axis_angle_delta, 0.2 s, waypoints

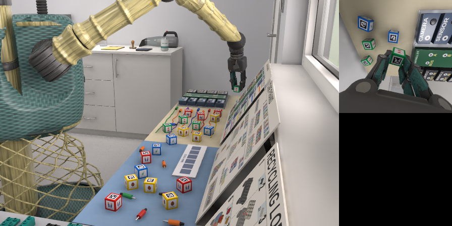R 945 -106 803, 21 17 -96, -66 75 -1, 29. Base. Camera 111 -1584 1168, 29 91 -29, 95 -30 0

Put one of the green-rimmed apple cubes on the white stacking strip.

position: -5.1 -2.2 0.0; rotation: 0.14 0.25 0.96 1.6; gripper: 2.1
base: 0.0 0.0 0.0
